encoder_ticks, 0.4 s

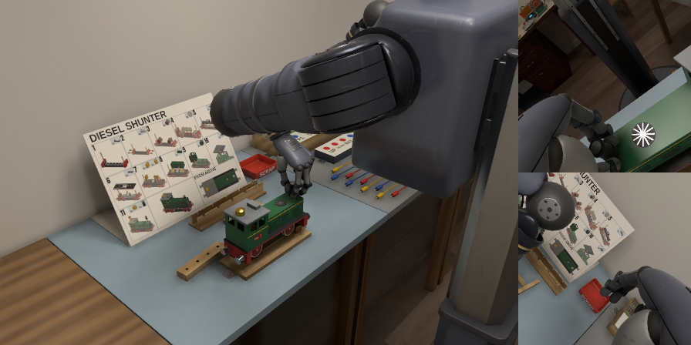R joints 52 85 -57 130 67 -55 31, 439 -300 333, 0 0 -100, 94 34 0, 78, tips 15 0 124, 24 93 126, 7 93 126, -10 40 66, -21 39 59. L joints 65 -12 -97 48 105 -92 -122, 397 -103 133, 0 0 -100, 100 -4 0, 11, tips 15 -33 124, 24 -59 126, 6 -59 125, -11 -43 56, -22 -42 51. Torso joints 819. Base. Camera -257 766 774, 58 -66 -48, -75 -66 0
2635,3017,1400,3532,2806,1423,2396,78,15,0,124,24,93,126,7,93,126,-10,40,66,-21,39,59,2789,1909,943,2594,3240,1000,657,11,15,-33,124,24,-59,126,6,-59,125,-11,-43,56,-22,-42,51,819,0,0,2048

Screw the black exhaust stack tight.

2636,3017,1400,3533,2806,1423,2396,78,15,0,124,24,93,126,7,93,126,-10,40,65,-21,39,59,2775,1985,990,2688,3247,1088,844,18,16,-29,124,24,-63,126,6,-64,125,-11,-44,55,-21,-41,51,819,0,0,2048
